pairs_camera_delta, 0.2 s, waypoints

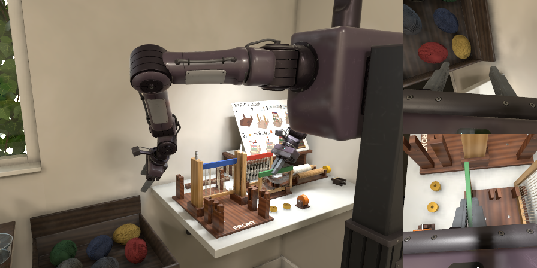R 308 161 1251, -56 82 -14, -49 -18 85, 7. L -214 174 1097, -48 69 54, -15 -67 73, 70. Base. Camera 537, 0 -98 -21

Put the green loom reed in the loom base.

R: position x=+0 y=-27 z=-7 rotation rx=+0.0 ry=+0.0 rz=+0.1 grip=-7 | L: position x=+0 y=+0 z=+0 | base forward=+0 left=+0 turn_left=+0.0
